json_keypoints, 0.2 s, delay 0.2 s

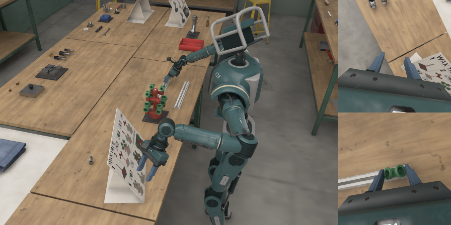R 514 -559 40, 59 -2 -81, -5 -100 -1, 55. L 342 644 335, 34 37 -86, 75 -66 1, 54. Base. Camera 79 1483 1283, 16 -79 -60, -98 -20 1
{"right": {"points": [442.6, -556.0, 136.4, 515.5, -521.1, 40.1, 511.8, -596.3, 39.4]}, "left": {"points": [301.2, 599.2, 439.0, 369.5, 619.6, 335.6, 313.8, 668.8, 335.2]}, "base": [0.0, 0.0, 0.000]}

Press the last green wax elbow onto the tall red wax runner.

{"right": {"points": [442.3, -556.3, 149.4, 515.2, -526.4, 53.3, 511.9, -591.3, 52.6]}, "left": {"points": [301.1, 599.3, 439.0, 369.5, 619.6, 335.5, 313.8, 668.9, 335.1]}, "base": [0.0, -0.2, 0.000]}
